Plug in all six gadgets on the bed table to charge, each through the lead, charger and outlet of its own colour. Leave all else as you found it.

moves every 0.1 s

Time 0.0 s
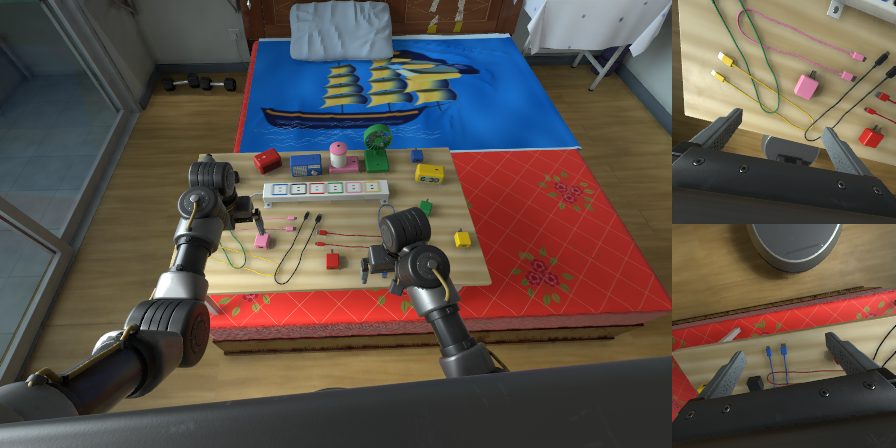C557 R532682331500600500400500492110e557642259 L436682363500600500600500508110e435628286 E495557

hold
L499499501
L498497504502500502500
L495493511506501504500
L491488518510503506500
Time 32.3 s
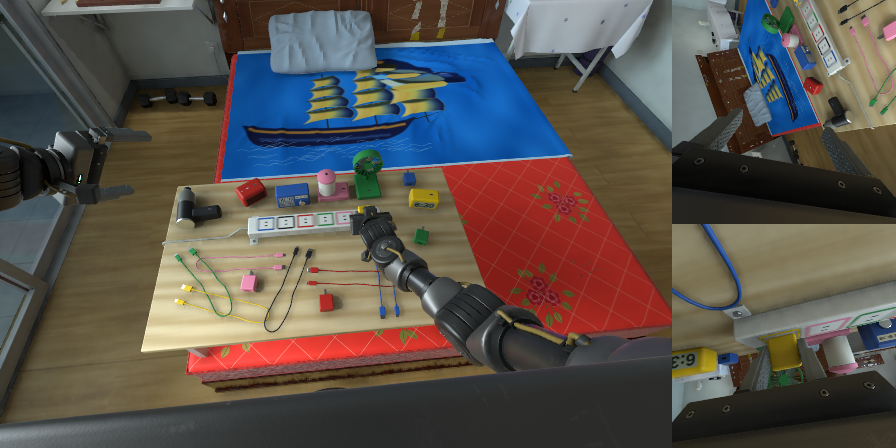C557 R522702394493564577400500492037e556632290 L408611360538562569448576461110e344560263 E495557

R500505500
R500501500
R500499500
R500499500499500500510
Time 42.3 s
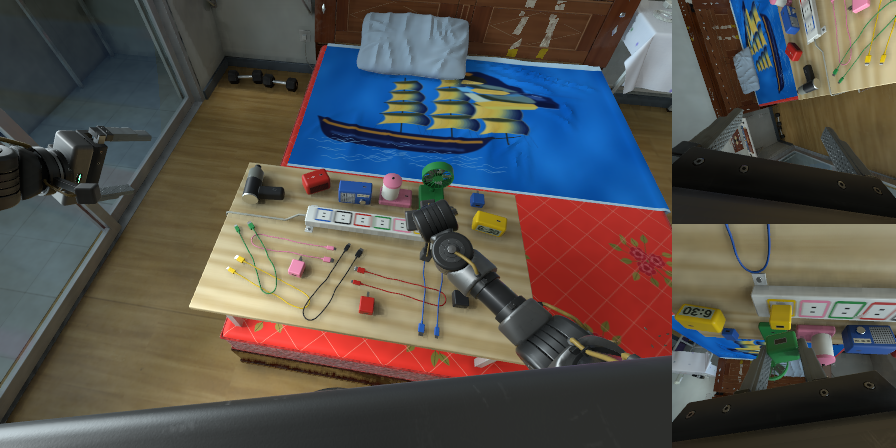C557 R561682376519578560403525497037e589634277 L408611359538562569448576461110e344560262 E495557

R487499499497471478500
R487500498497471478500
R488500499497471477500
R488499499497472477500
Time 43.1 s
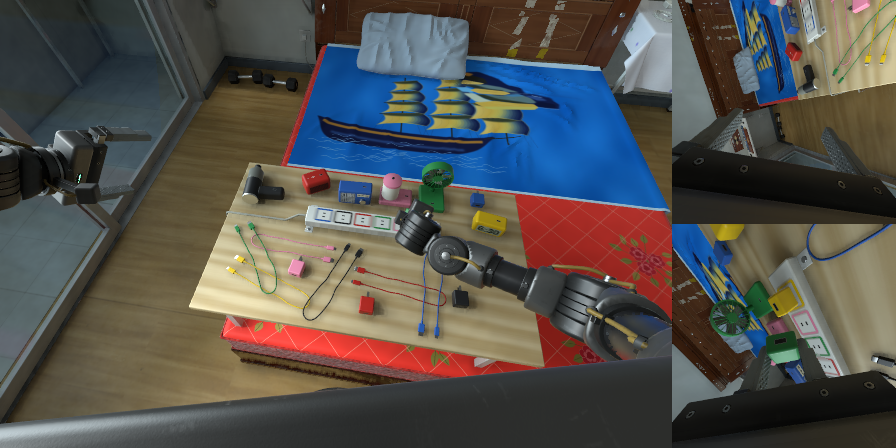C557 R551682375517572567465568436037e600622292 L408611359538562569448576461110e344560262 E495557

R488500500498474475500
R488501500497474475500
R487501500497474475500
R488501500498474474500
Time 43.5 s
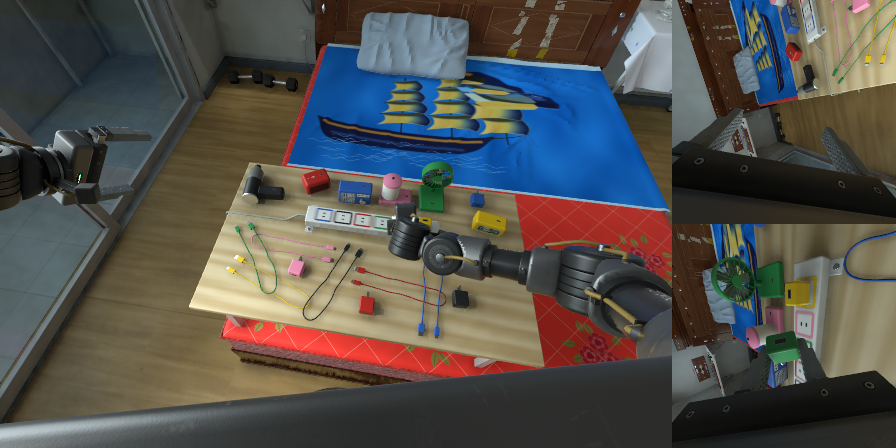C557 R547682375516569571508570429037e600615301 L408611359538562569448576461110e344560262 E495557

R488501500498475474500
R488501500498475473500
R488502500498476473500
R488502501498476473500
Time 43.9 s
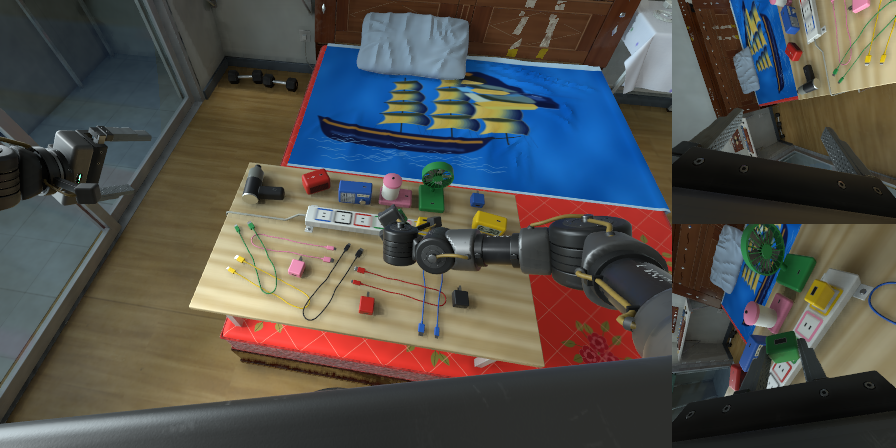C557 R541683376516565575561554441037e595608310 L408611359538562569448576461110e344560262 E495557

R488503502498476473500
R488504503498476472500
R489505503498477473500
R490506504498480476500
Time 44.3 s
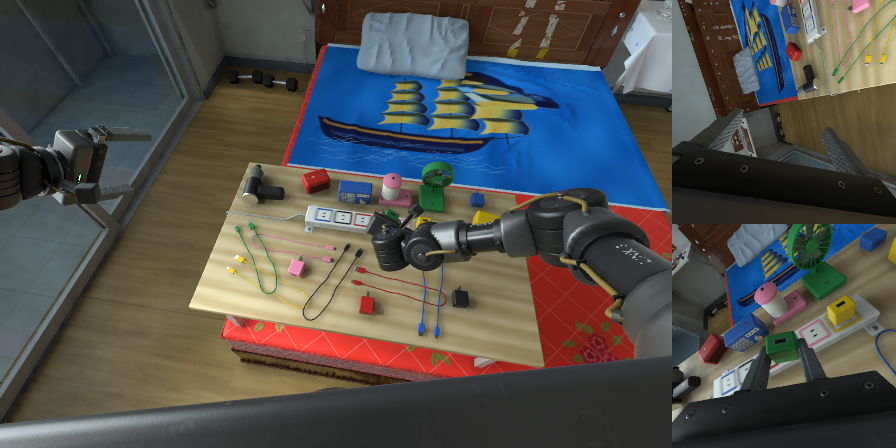C557 R537684376515561578589527462037e588603318 L408611359538562569448576461110e344560262 E495557

R493507505499484480500
R495507506500489486500
R497507506500493491500
R499504504
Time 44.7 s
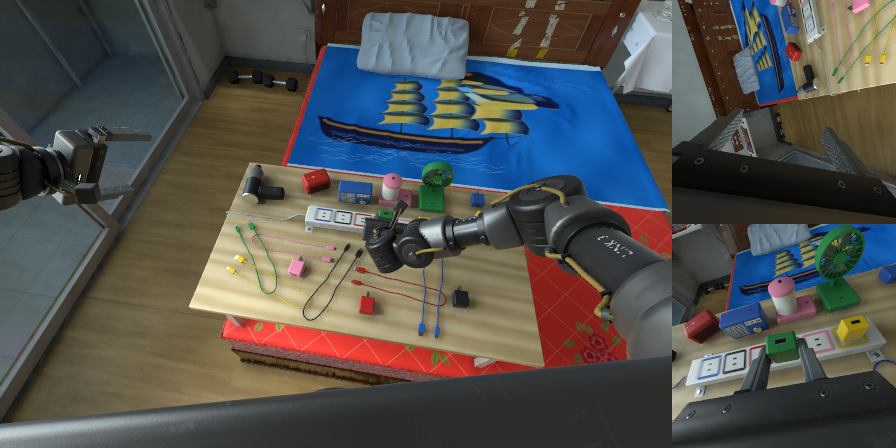C557 R535687379514559580598503481037e582602321 L408611359538562569448576461110e344560262 E495557

R500502502500499498500
hold
hold
hold
R501502503
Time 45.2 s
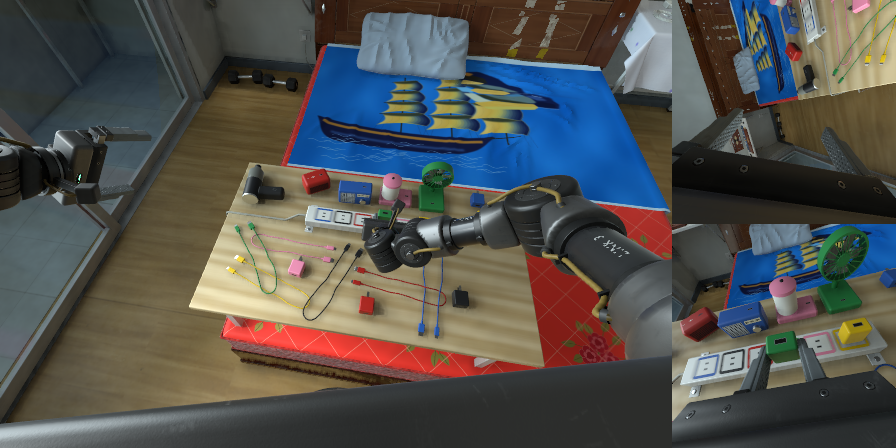C557 R534688380514558580599500483037e581602321 L408611359538562569448576461110e344560262 E495557

R502505507
R502509512
R502511515
R502512514
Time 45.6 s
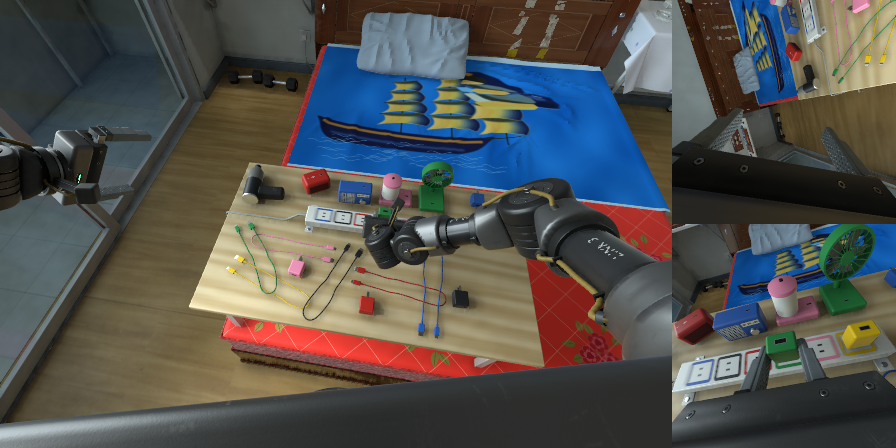C557 R535691384514558580599500483037e578603320 L408611359538562569448576461110e344560262 E495557

R503511510
R502508505
R501506502
R500505501
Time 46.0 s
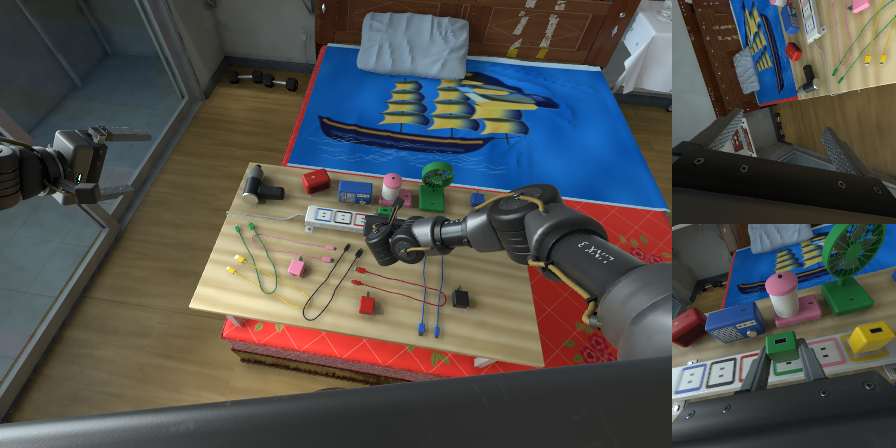C557 R536695387514558580599500483037e575605319 L408611359538562569448576461110e344560262 E495557

R500507500
R500507500
R500507499
R500505500
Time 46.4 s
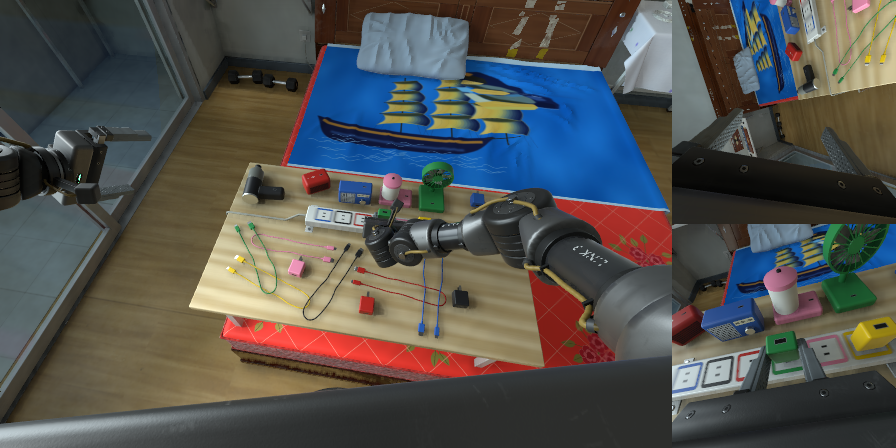C557 R536697387514558580599500483037e574607319 L408611360538562569448576461110e344560262 E495557

R501503500499500500500
hold
hold
R501505500
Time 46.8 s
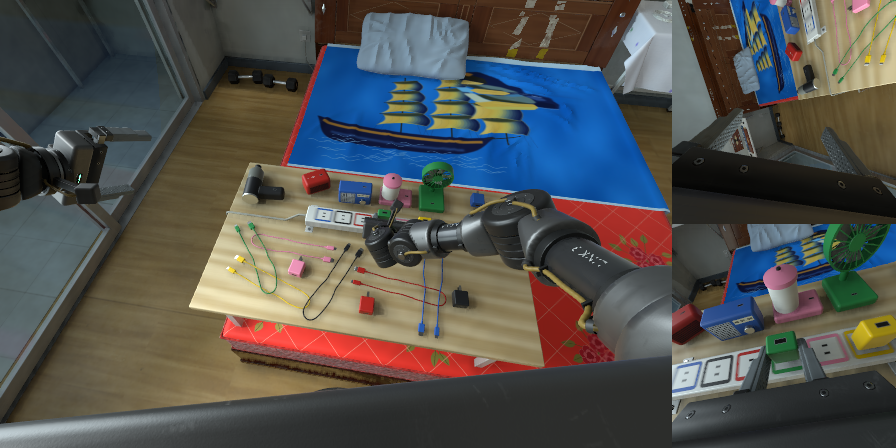C557 R536698387514559580599500483037e574607319 L408611360538562569448576461110e344560262 E495557

R500508500
R500511500
R500512500
R500513499
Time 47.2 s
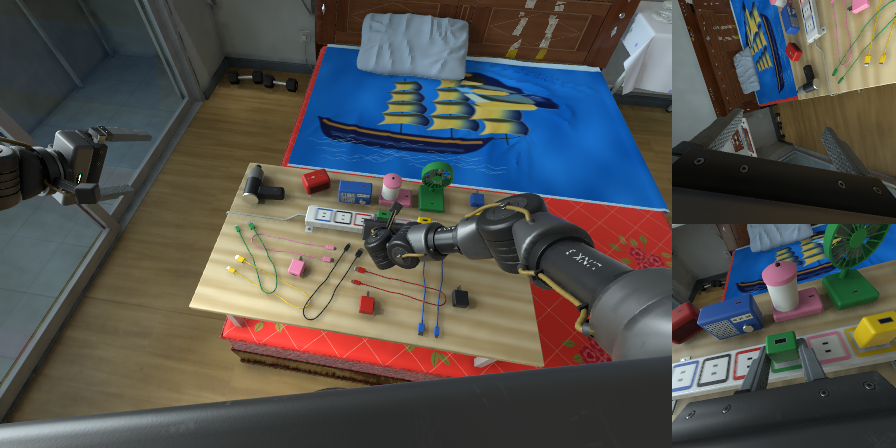C557 R536699387514558580598500483037e571609318 L408611360538562569448576461110e344560263 E495557

R500514500
R500512500
hold
hold
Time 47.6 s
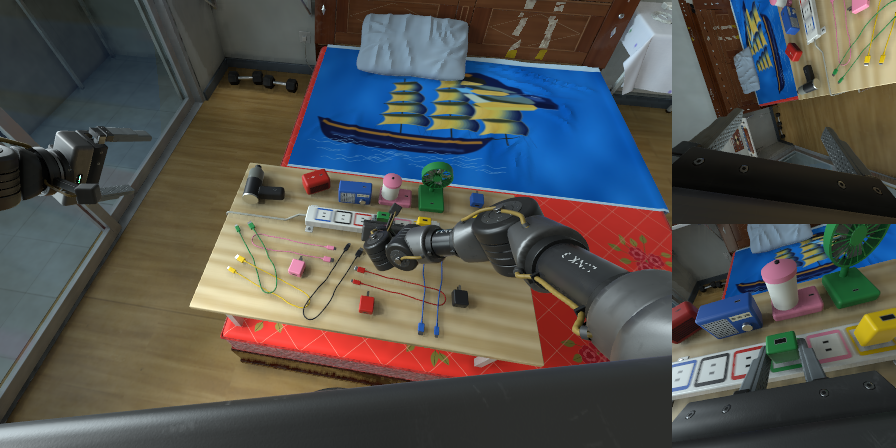C557 R536701388514557581598500482037e570610318 L408611360538562569448576461110e344560263 E495557

hold
R500505500
R500500500
R500499500
R500499499499500500510
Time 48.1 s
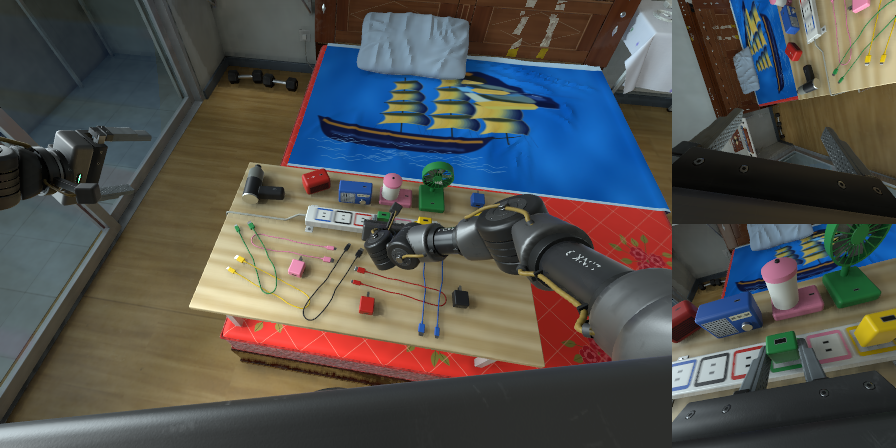C557 R536700386514559580599500483037e572609317 L408611359538562569448576461110e344560262 E495557

hold
hold
hold
hold
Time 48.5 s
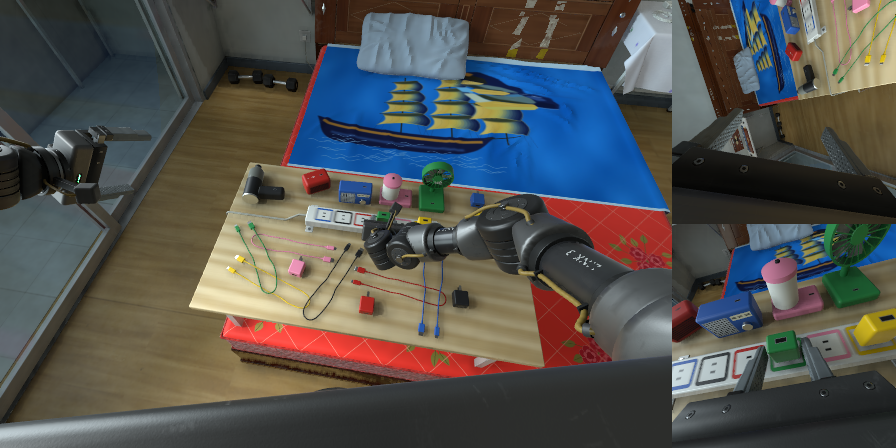C557 R536700387514559580599500483047e572609317 L408611360538562569448576461110e344560262 E495557

R500498498
R499494494
R498489489
R498484486
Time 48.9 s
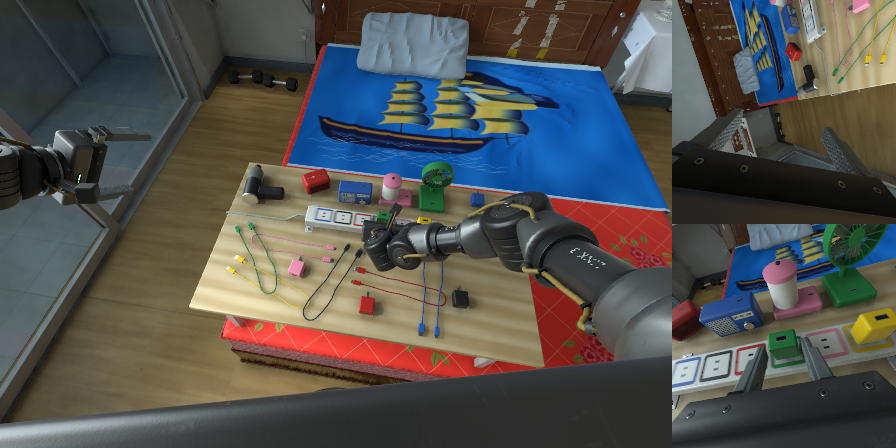C557 R535698384514559580599500483047e574607318 L408611359538562569448576461110e344560262 E495557

R498480485
R498478485
R498481488
R499487492
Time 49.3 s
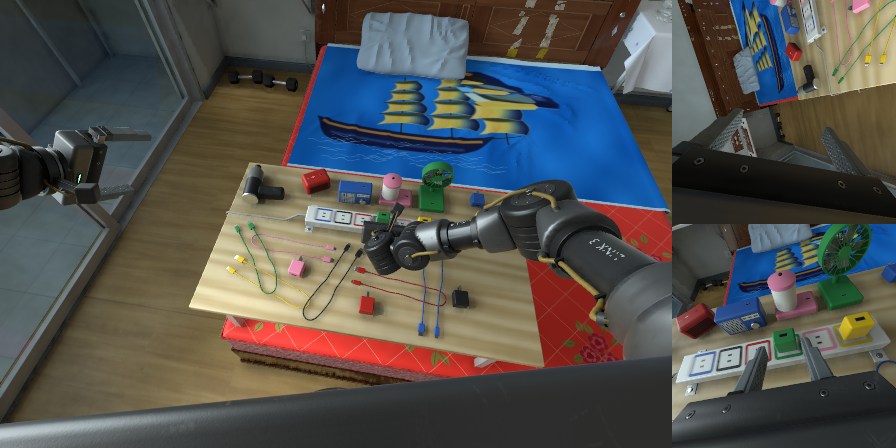C557 R534690379514559580599500483047e580603320 L408611359538562569448576461110e344560262 E495557

R499494496
R500497499
hold
hold
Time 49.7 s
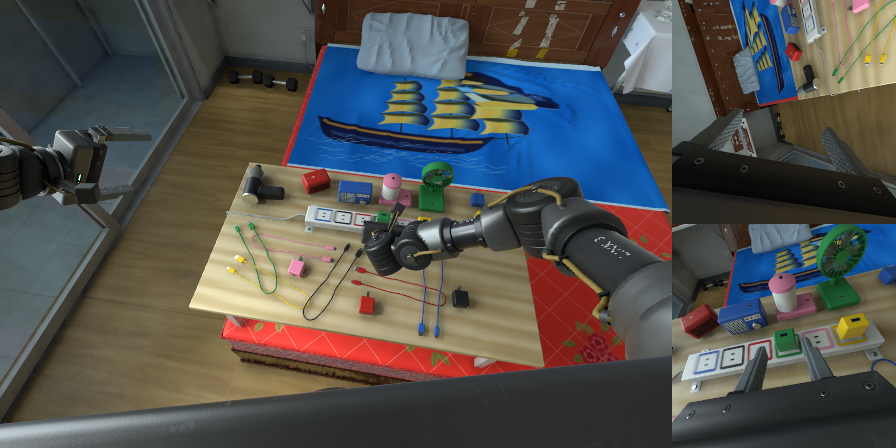C557 R534688378514559580599500483047e581602320 L408611359538562569448576461110e344560262 E495557

hold
R498498492500500501507
R496496482499500501500
R493496467497500501500
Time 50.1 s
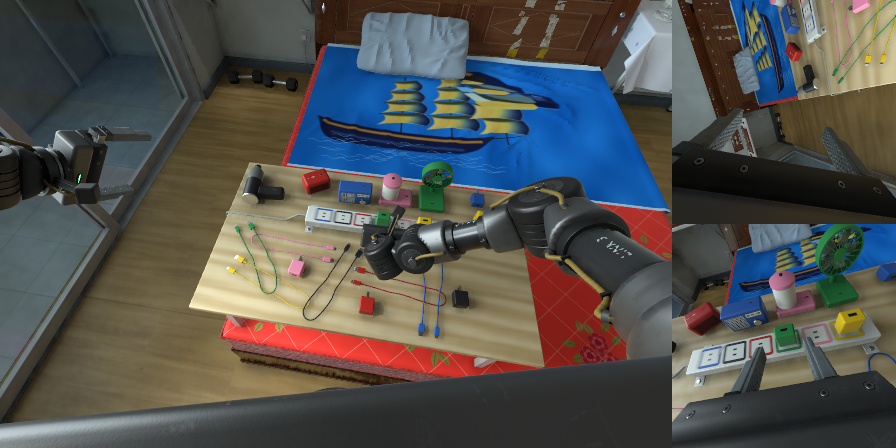C557 R533687375514559579599501483052e582602320 L408611359538562569448576461110e344560262 E495557

R490498454496500500500
R487502444495500500500
R486505440495500501500
R486507439495500501500
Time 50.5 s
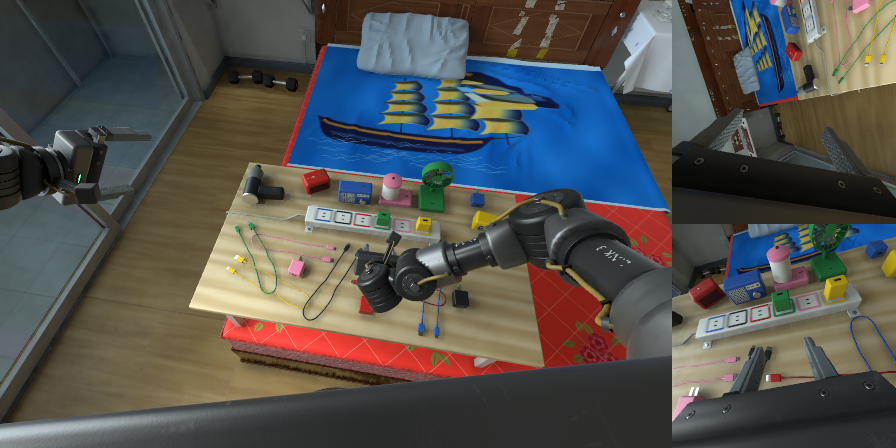C557 R528688352513565575599501483054e583605318 L408611360538562569448576461110e344560262 E495557

R486509441495500501500
R486513440494500501500
R487515443494501501500
R489518451495500501500
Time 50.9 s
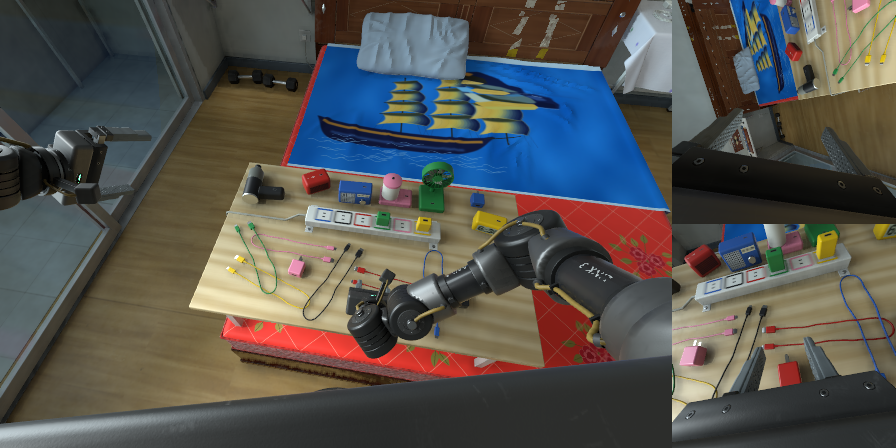C557 R522693328512571570598501483054e579613312 L408611359538562569448576461110e344560262 E495557

R491519463496500500500
R494518477497500500500
R496515487
R499509496
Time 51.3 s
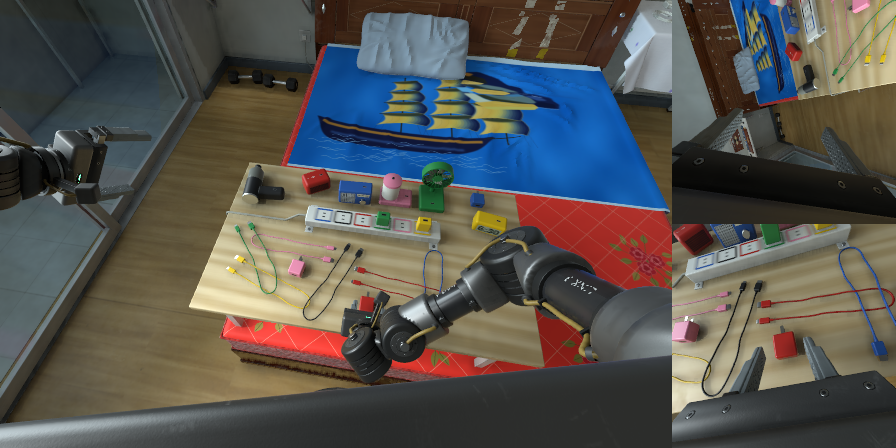C557 R520699320512573567598500483054e575618308 L408611359538562569448576461110e344560262 E495557

hold
R501500500
hold
hold
R500500500
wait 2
R500503502
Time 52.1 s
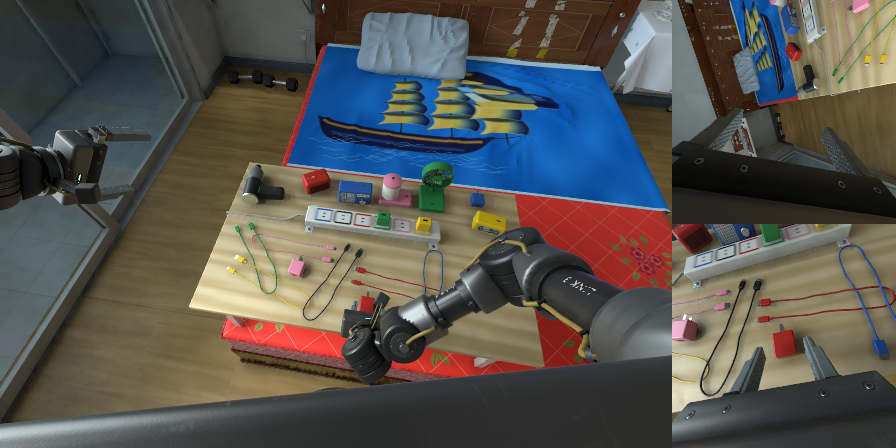C557 R520700320512573567598500483054e575618308 L408611359538562569448576461110e344560262 E495557

R500507504
R501512507
R501515509
R501514509
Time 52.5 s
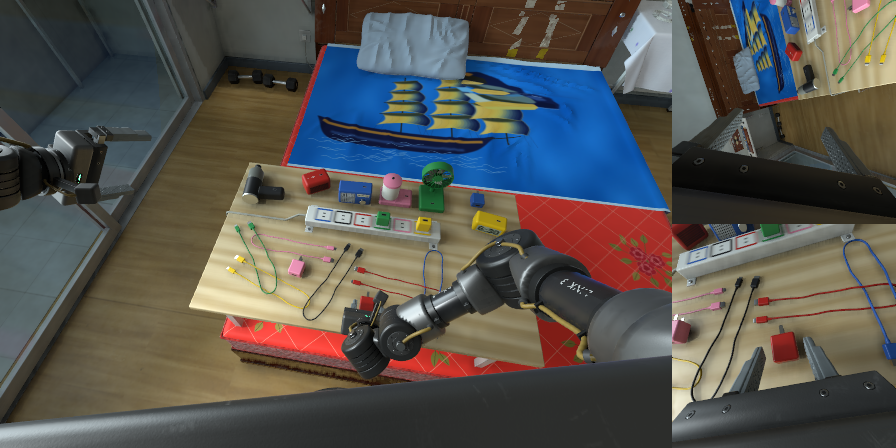C557 R520704322512573567598500483054e573619307 L408611359538562569448576461110e344560262 E495557

R501513507
R501511505
R501509503
R500506502
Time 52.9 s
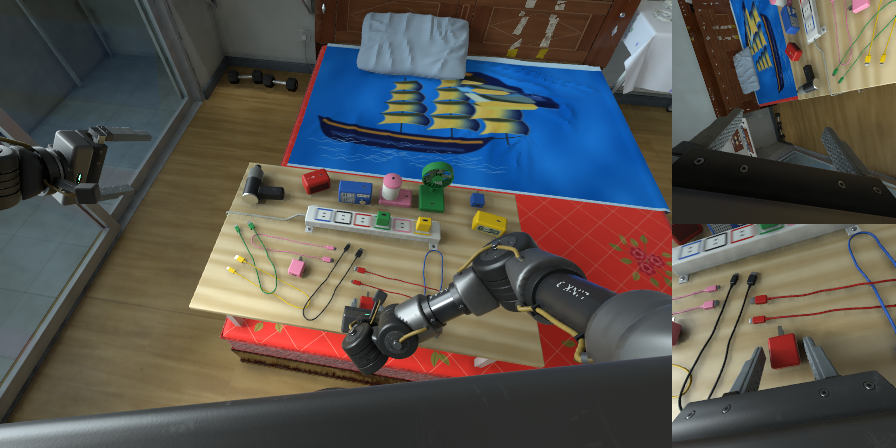C557 R520709325512573567598500483054e572620306 L408611359538562569448576461110e344560262 E495557

R500504501
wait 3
R500500500500500500472
hold
hold
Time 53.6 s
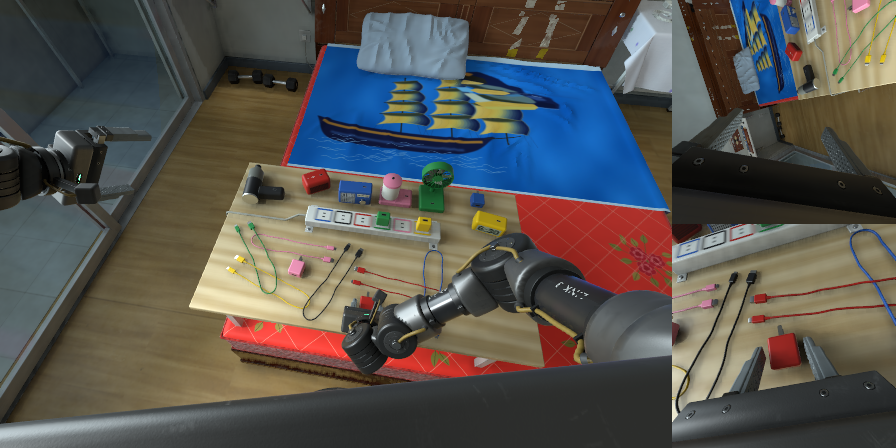C557 R520710325512573567598500483054e571620306 L408611359538562569448576461110e344560262 E495557

hold
hold
hold
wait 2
R501494501500501501500
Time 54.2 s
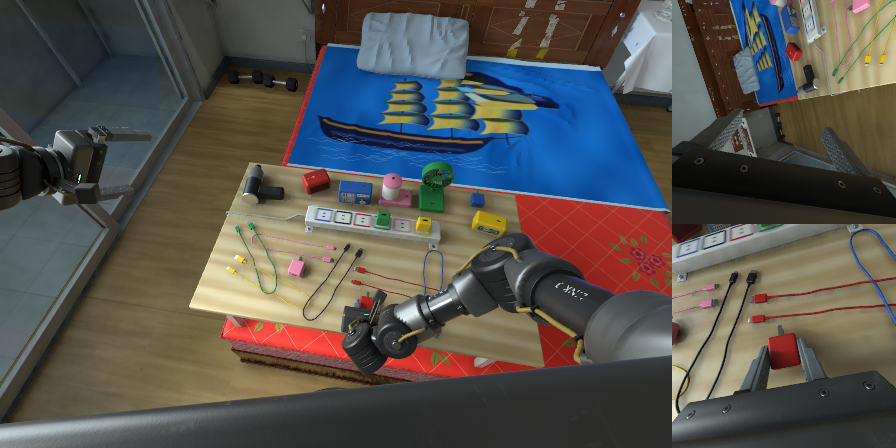C557 R520710325512573567598500483037e571620306 L408611359538562569448576461110e344560262 E495557

R501488503501503503500
R500481508502509509500
R499478512503515514500
R499477517504521519500
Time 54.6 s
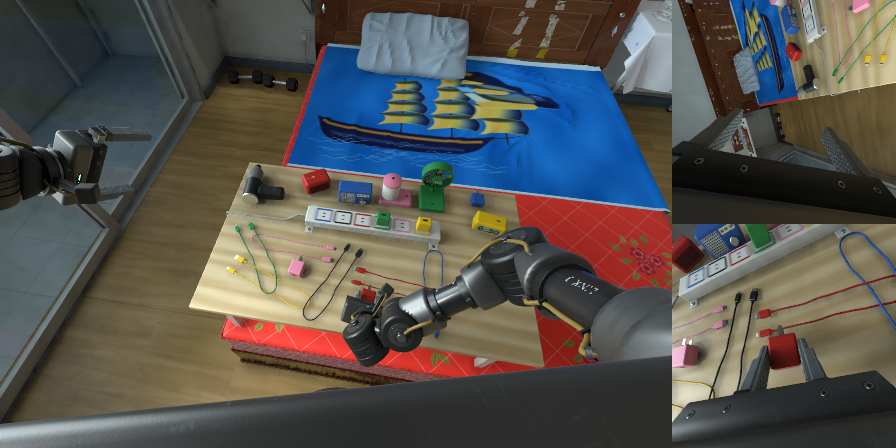C557 R520702329511573567594514469037e575618308 L408611359538562569448576461110e344560262 E495557

R500480519504525523500
R500483521505526524500
R500485521505526524500
R499486521505526524500
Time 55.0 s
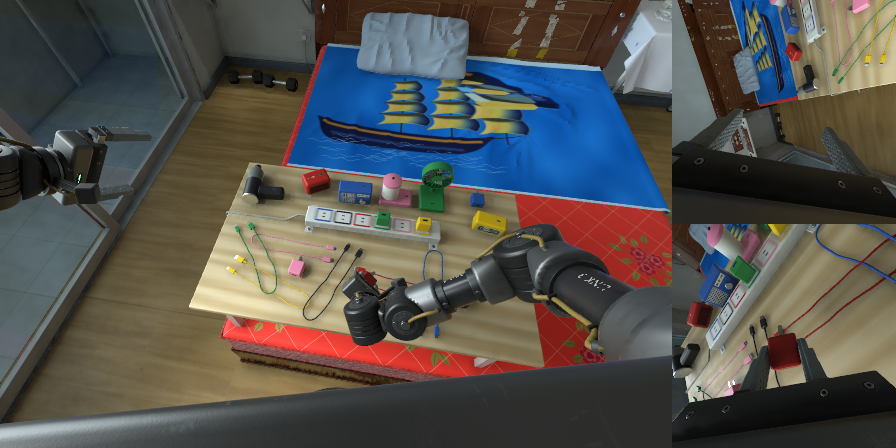C557 R520695337512572568568544441037e579617309 L408611359538562569448576461110e344560262 E495557

R499488521505526525500
R499489521506525525500
R499489521506525524500
R500490521505525524500
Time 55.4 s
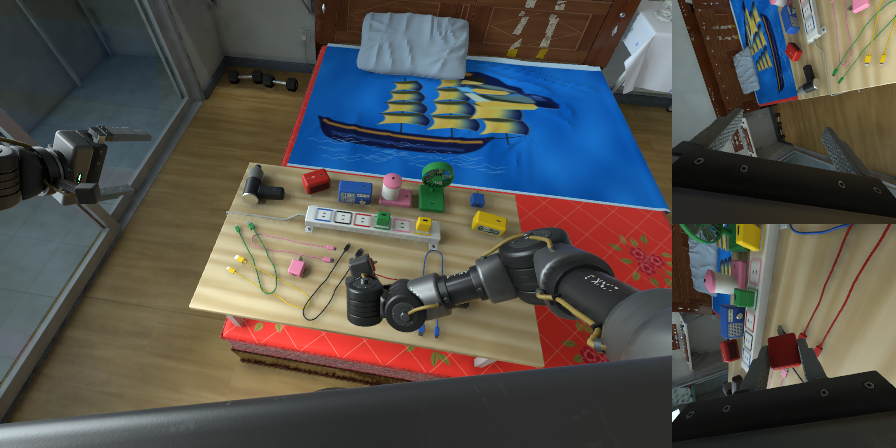C557 R520691345512571569525565428037e581617308 L408611359538562569448576461110e344560262 E495557

R499491521505525525500
R500492521505525525500
R500492522505525525500
R500493522505525525500
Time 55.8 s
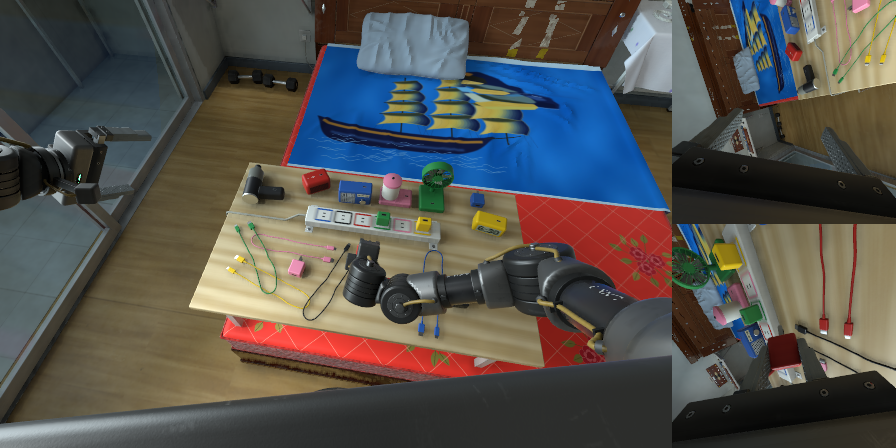C557 R520688354512571570476570433037e582620304 L408611359538562569448576461110e344560262 E495557

R499494522505525524500
R499494522505525525500
R499494522505525525500
R499495522505525525500
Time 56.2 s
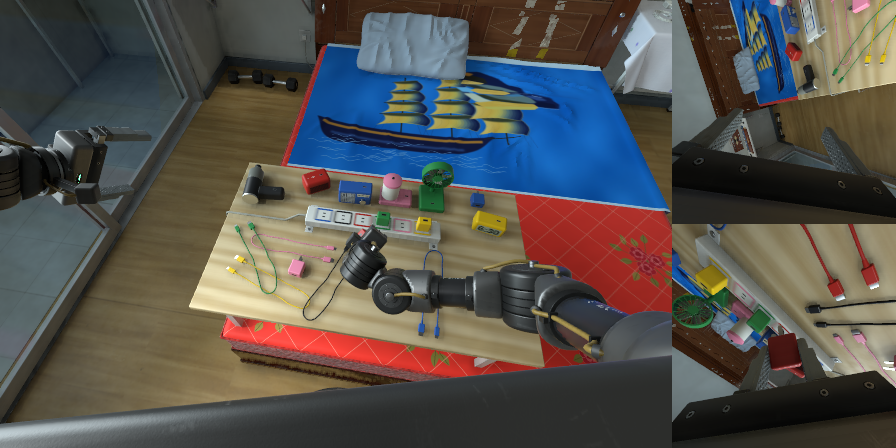C557 R520686362512570570438560450037e580625298 L408611359538562569448576461110e344560262 E495557

R499496522505525525500
R500497523506525525500
R499497523506524525500
R499498524505524525500
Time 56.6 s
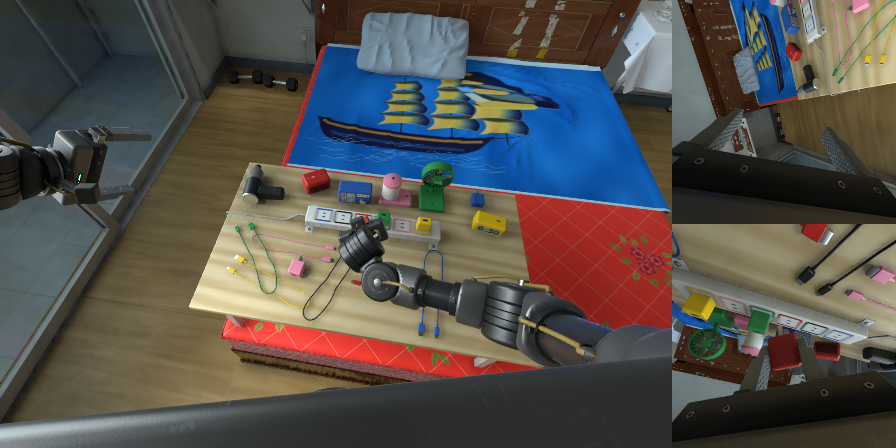C557 R520685372512569571406532485037e573630292 L408611359538562569448576461110e344560262 E495557

R500500524505523524500
R500502523505521522500
R500504520504517518500
R499505516503512513500
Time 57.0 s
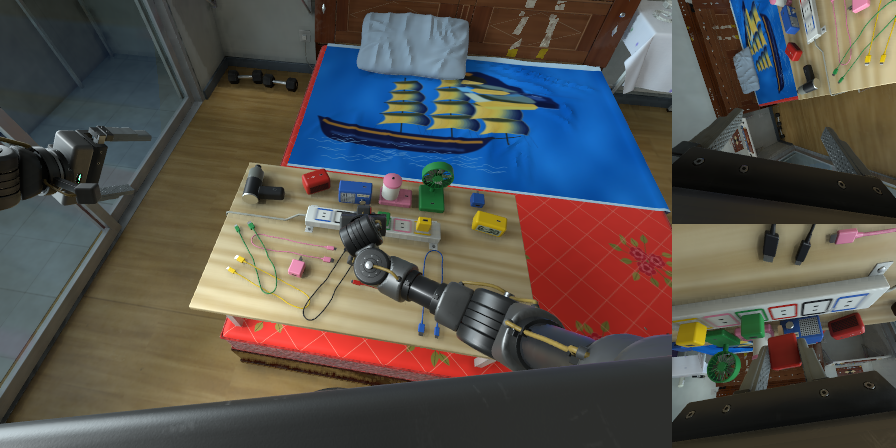C557 R520686381513568572401504513037e565633288 L408611359538562569448576461110e344560262 E495557

R499506512502506507500
R500504506501502503500
hold
hold
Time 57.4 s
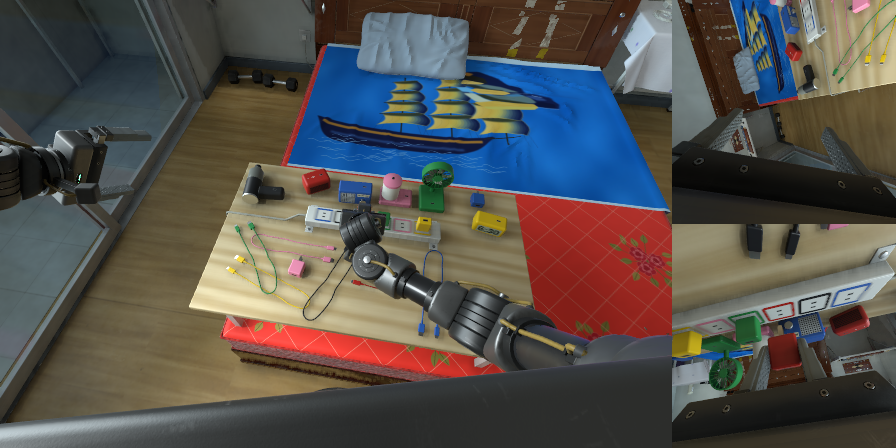C557 R520687383512568572401500517037e561633288 L408611359538562569448576461110e344560262 E495557

R500499500500500500500
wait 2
R500500500
R500501500
R500503503
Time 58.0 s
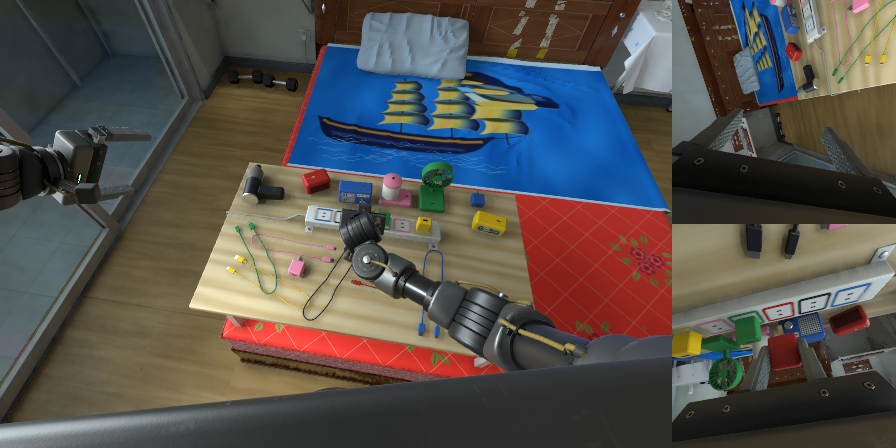C557 R520687383512568572401500517037e561633288 L408611359538562569448576461110e344560262 E495557

R501506506
R502511510
R501515513
R501515512
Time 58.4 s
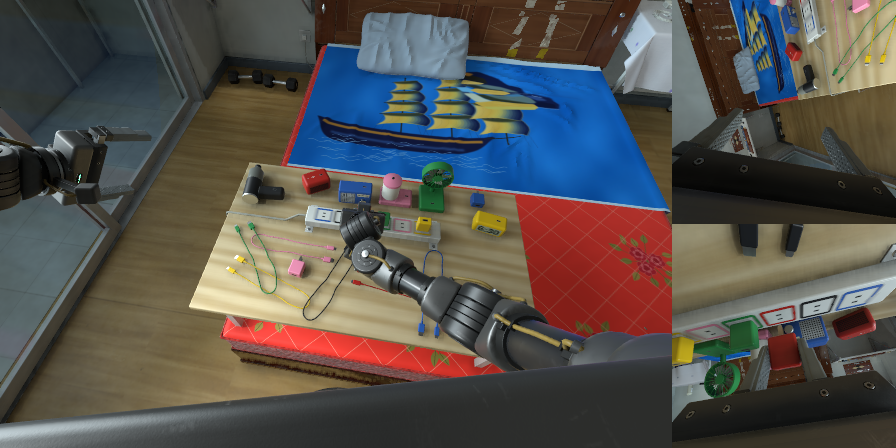C557 R520692388512568572401500517037e558632290 L408611359538562569448576461110e344560262 E495557

R501512509
R501509504
R500507501
R500506500
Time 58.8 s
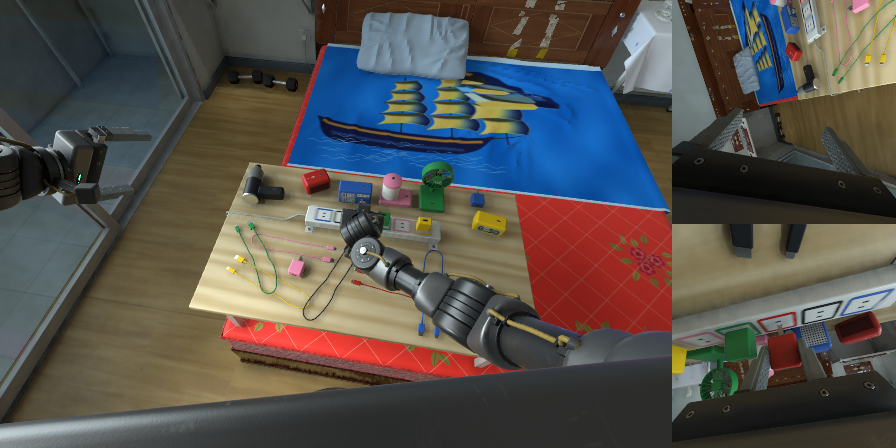C557 R521696389512568572401500517037e555631292 L408611359538562569448576461110e344560262 E495557

R500506500
R501507500
R500506500
R500504500
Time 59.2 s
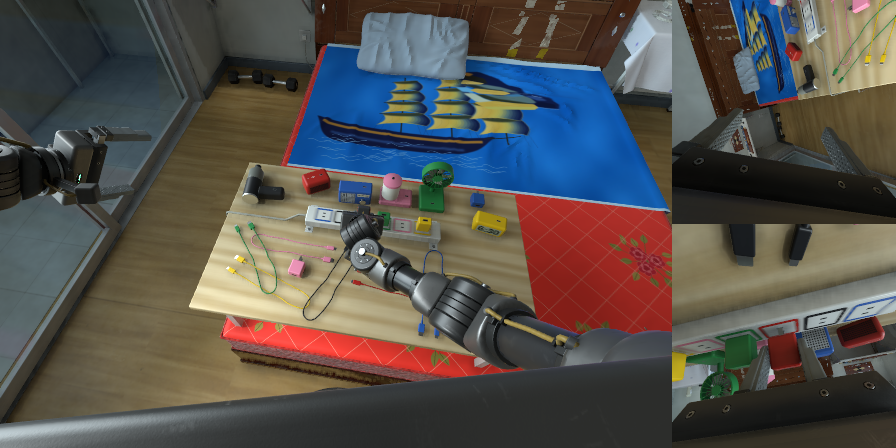C557 R521698389512568572401500517037e553630292 L408611360538562569448576461110e344560262 E495557

hold
hold
hold
R500505500
R500509500
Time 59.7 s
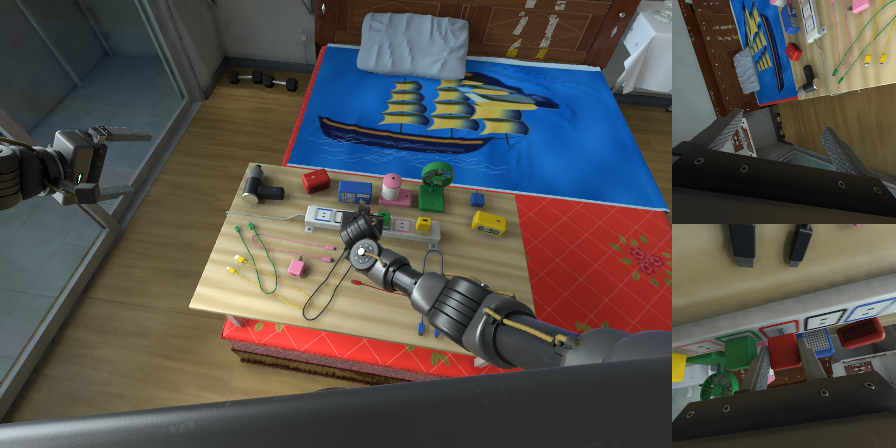C557 R521699390512568573401500517037e553630292 L408611360538562569448576461110e344560262 E495557

R500511500
R500512500499500500500
R500513500
R500514500
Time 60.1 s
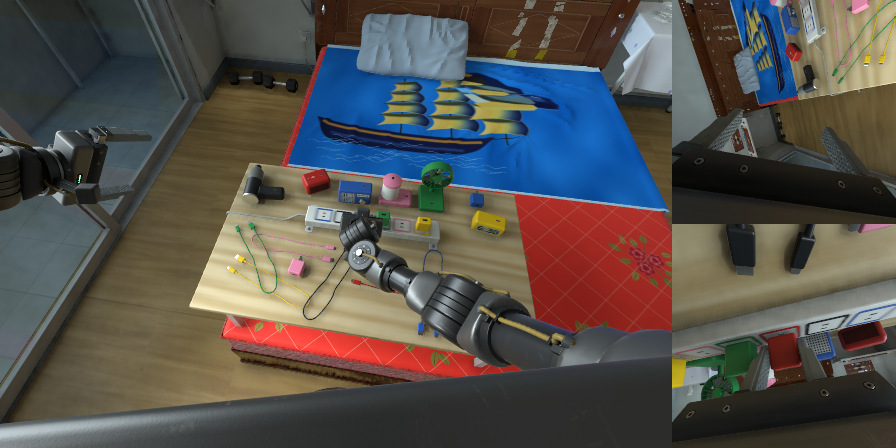C557 R521701390513567573402500517037e550629294 L408611360538562569448576461110e344560263 E495557

R500513500
hold
hold
R500505500
R500501500
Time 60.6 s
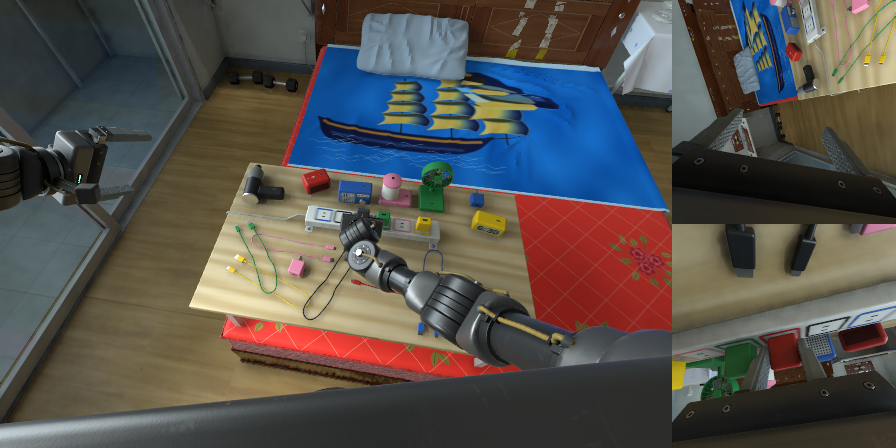C557 R521701390513567573402500517037e550629293 L408611360538562569448576461110e344560263 E495557

R500500500
R500500500499500500510
hold
hold
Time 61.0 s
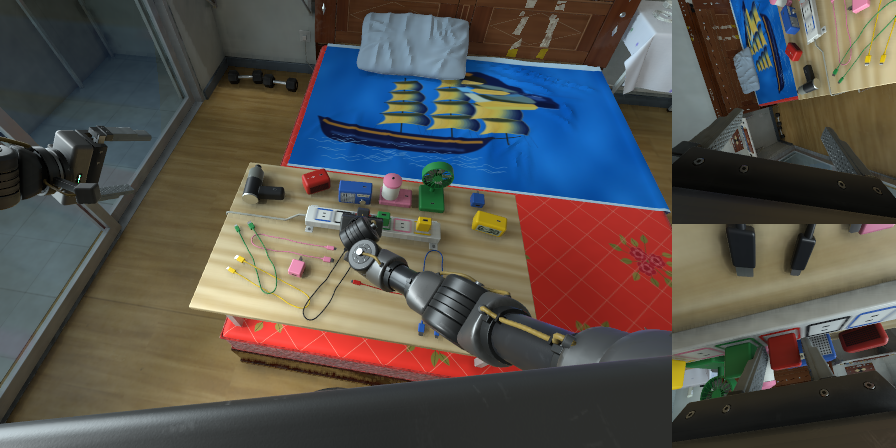C557 R521701390513568572402500518047e550630293 L408611360538562569448576461110e344560262 E495557

hold
R500499500
R500497497
R499494494
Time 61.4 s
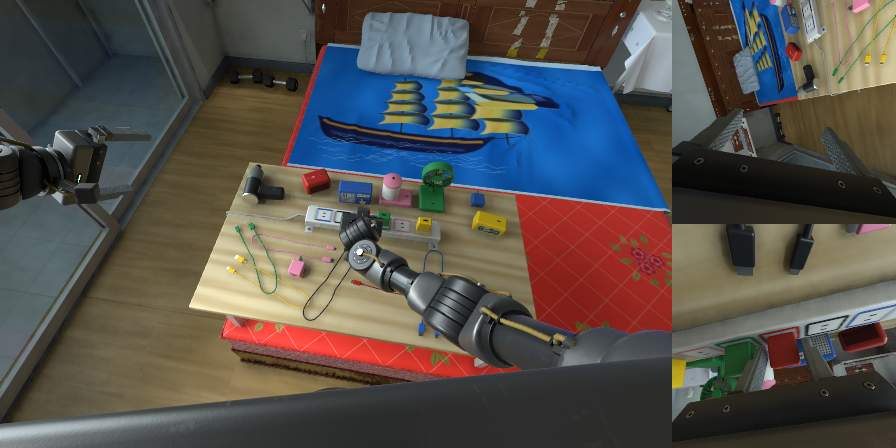C557 R521701389513568572402500517047e551630292 L408611359538562569448576461110e344560262 E495557

R499489490
R499483488
R498479486
R498476487
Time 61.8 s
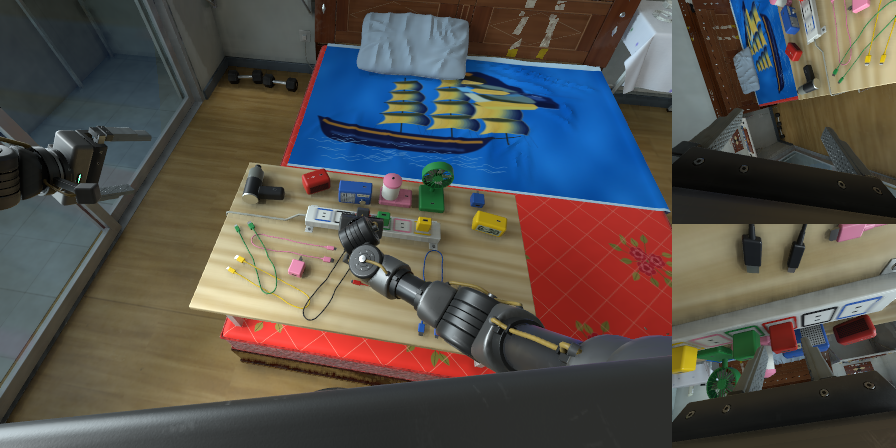C557 R520693384513568572402500517047e556633288 L408611359538562569448576461110e344560262 E495557

R499480489e515503496
R499486493
R500493497
R499498499
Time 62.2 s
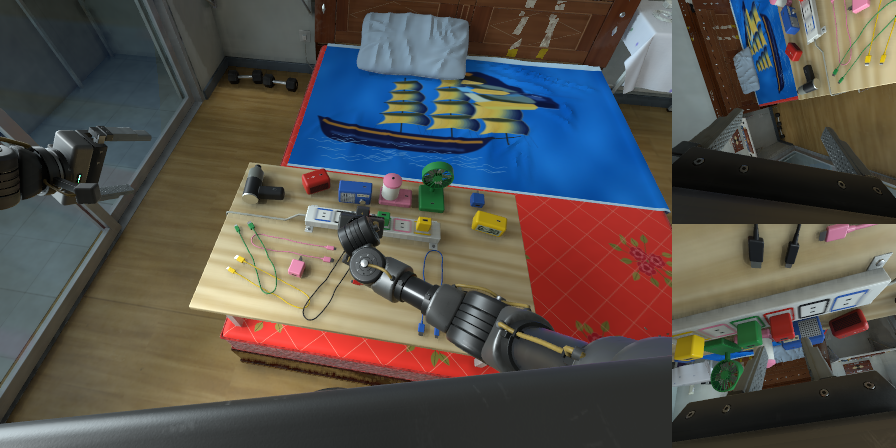C557 R519688381513568572401500517047e560633287 L408611360538562569448576461110e344560262 E495557

hold
hold
hold
R506498494500500500507
R514496487
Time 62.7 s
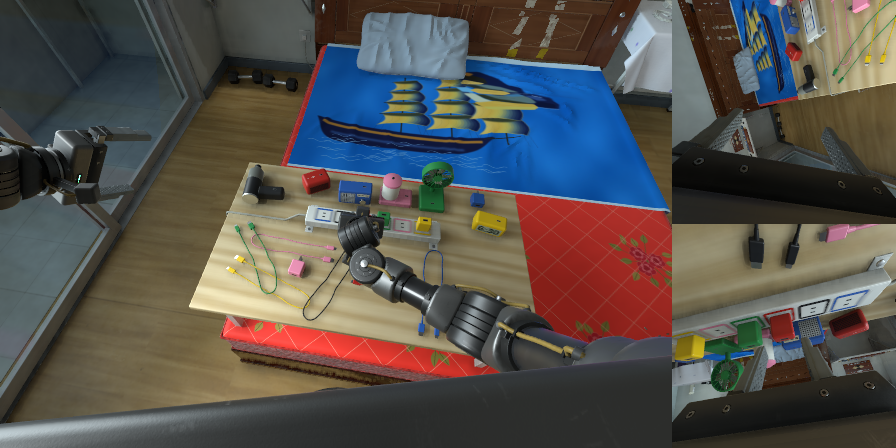C557 R520688381513568572402500517047e561634287 L408611359538562569448576461110e344560262 E495557

R526496475501499500500
R535497466
R543499458
R544501456501500500500e552503469
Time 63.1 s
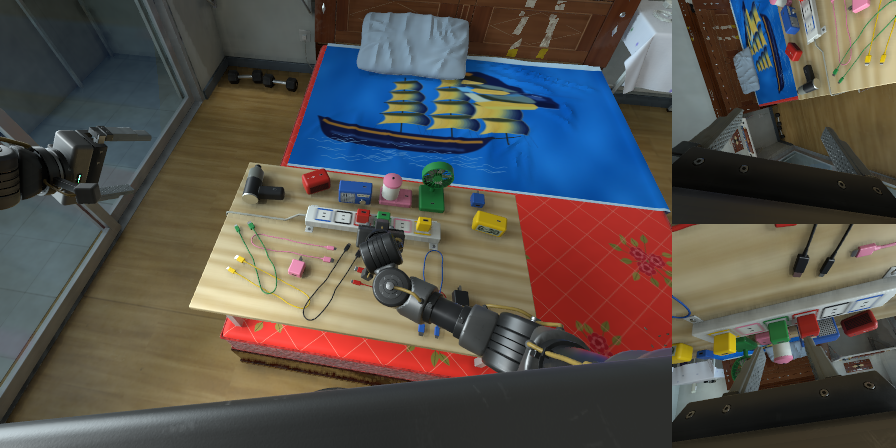C557 R530687371512568572401500516054e577637277 L408611359538562569448576461110e344560262 E495557

R545504455502499500500e552499468
R545505457
R546506457
R546507457501500499500
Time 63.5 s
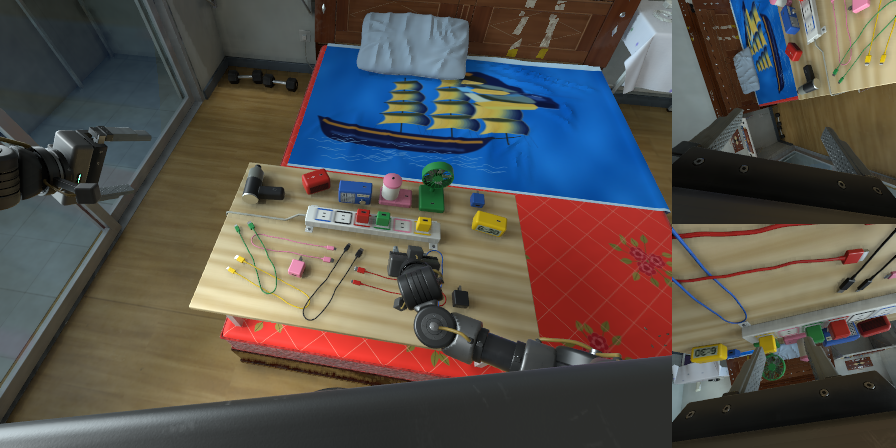C557 R547688353511567574401499515054e596636264 L408611359538562569448576461110e344560262 E495557

R546508457502499499500
R546509457e544482469
R547511458e543479472
R545513461501500500500e538478474
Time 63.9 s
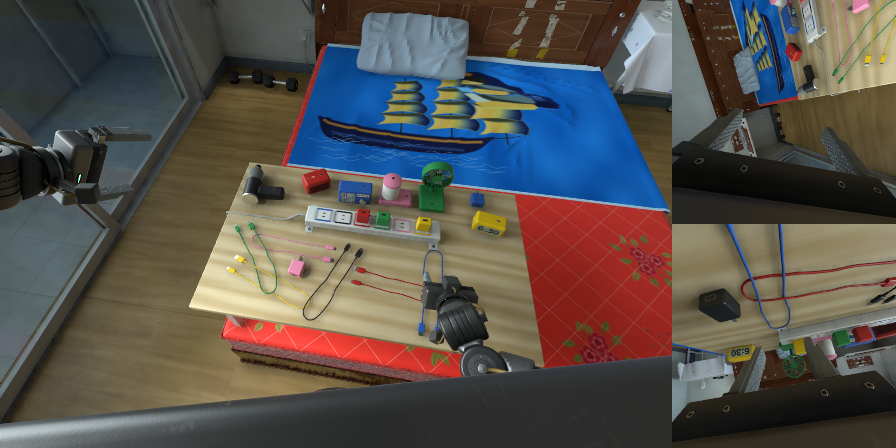C557 R568692334511565575401500514054e614629251 L408611360538562569448576461110e344560262 E495557

R539515468501499500500
R533516476
R523515486
R515512493
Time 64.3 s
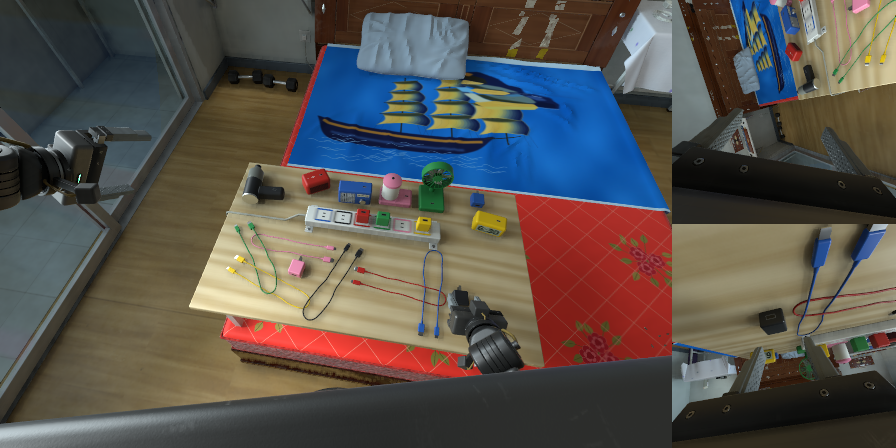C557 R581698323510565576401500513054e623623244 L408611360538562569448576461110e344560262 E495557

R507507498
hold
hold
hold
hold
